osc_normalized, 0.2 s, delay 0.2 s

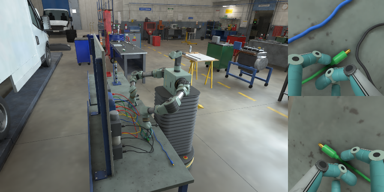R 435 -255 14, 0 -36 -93, 0 93 -36, 28, tips 0 28 103, 17 9 132, -16 9 132. L 435 363 14, 0 36 -93, 0 93 36, 28, tips 0 -28 103, 17 -9 133, -17 -10 132. Base. Camera 829 1521 973, -27 -87 -42, -96 29 1

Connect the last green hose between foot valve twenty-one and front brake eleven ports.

[0.000, 0.000, 0.000, 0.000, 0.000, 0.000, 0.60, 0.000, 0.000, 0.000, 0.000, 0.000, 0.000, 0.000, 0.000, 0.000, 0.000, 0.000, 0.000, 0.000, 0.000, 0.000, 0.60, 0.000, 0.000, 0.000, 0.000, 0.000, 0.000, 0.000, 0.000, 0.000, 0.000, 0.000, 0.000]
